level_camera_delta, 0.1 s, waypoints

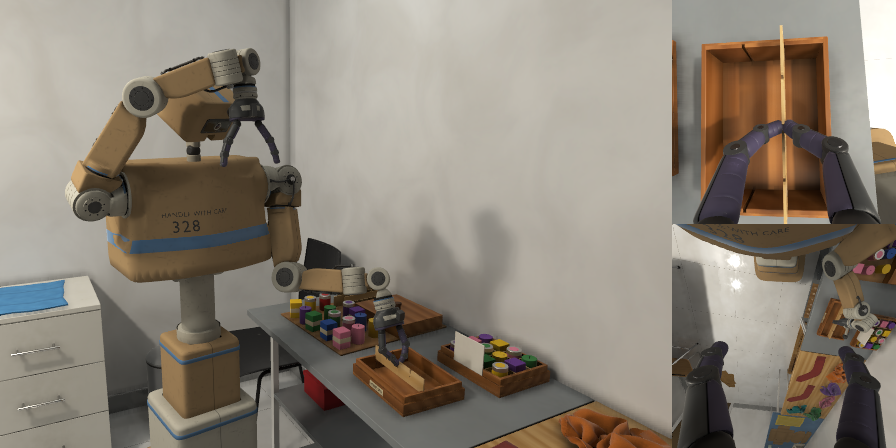R -211 132 1391, 8 99 -11, 80 0 61, 126, tips 0 -74 146, 0 74 147. L 182 697 1449, 23 91 -34, -88 4 -48, 0, tips 0 6 145, 0 -6 146. Base. Camera 781, 0 21 98, 100 -1 0

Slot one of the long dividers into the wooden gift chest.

R500501500 L500510500500500500500t500473482i500540469 B500500500
